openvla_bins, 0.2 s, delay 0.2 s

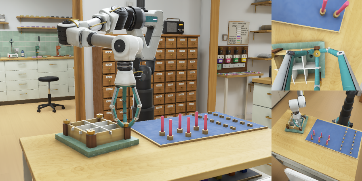R -39 124 1155, 0 99 16, 10 16 -98, 20, tips 0 -16 198, 16 7 199, -13 10 198. Base. Camera 1145, 0 -99 -16

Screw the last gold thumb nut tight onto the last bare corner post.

127 128 129 128 171 135 60 128 128 128 127 129 128 128 127 128 128 128 128
